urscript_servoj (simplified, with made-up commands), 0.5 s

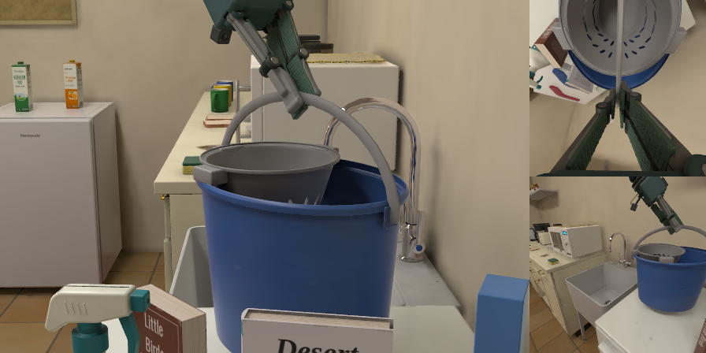R joints 9 24 112 -31 64 54, 975 -302 397, 35 -53 -77, 83 56 -1, 6. Torso joints 176. Camera 837 -1283 518, 9 97 -23, 100 -10 0
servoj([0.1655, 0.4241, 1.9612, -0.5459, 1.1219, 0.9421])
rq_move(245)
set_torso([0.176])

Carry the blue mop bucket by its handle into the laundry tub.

servoj([0.1644, 0.4144, 1.9442, -0.5534, 1.1169, 0.9463])
rq_move(255)
